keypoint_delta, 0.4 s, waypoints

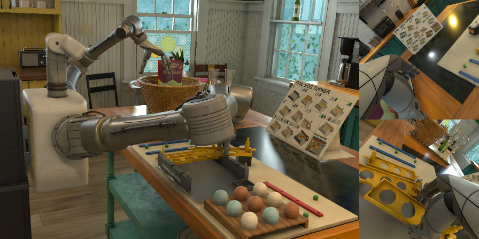R 174 447 1261, 1 100 0, -6 0 100, 50, tips 13 17 134, 26 84 136, 7 84 136, -11 46 60. L -102 265 1752, 0 100 0, -99 0 -12, 104, tips 9 10 133, 25 -112 135, 6 -113 135, -11 -113 131. Base. Camera 561, 1 27 96, 100 -4 0

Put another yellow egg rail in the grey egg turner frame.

R448505508514500518482501481t501529493i498485498m499486497r500500500 L500500500 B500500500
